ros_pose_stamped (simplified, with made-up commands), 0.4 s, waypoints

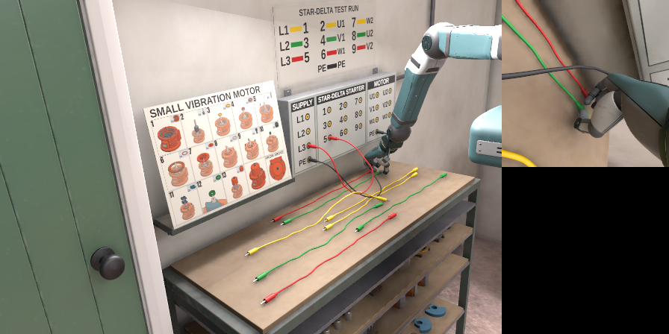R 642 -311 879, 0 -35 -94, 100 -6 2, 4, tips 17 33 107, 18 60 107, 6 44 75. Camera -184 1025 1472, 72 -61 -33, -66 -74 -9
pose: {position: {x: 0.6420, y: -0.3108, z: 0.8792}, orientation: {x: 0.716, y: 0.675, z: -0.122, w: 0.131}}
gripper: {position: 0.0043}
thumb: {thumb_x: 0.0174, thumb_y: 0.0326, thumb_z: 0.1069}
index: {index_x: 0.0182, index_y: 0.0603, index_z: 0.1068}
middle: {middle_x: 0.0056, middle_y: 0.0435, middle_z: 0.0748}

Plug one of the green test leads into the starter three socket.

pose: {position: {x: 0.6390, y: -0.3111, z: 0.8715}, orientation: {x: 0.713, y: 0.678, z: -0.128, w: 0.123}}
gripper: {position: 0.0000}
thumb: {thumb_x: 0.0174, thumb_y: 0.0355, thumb_z: 0.1069}
index: {index_x: 0.0182, index_y: 0.0558, index_z: 0.1079}
middle: {middle_x: 0.0064, middle_y: 0.0438, middle_z: 0.0744}
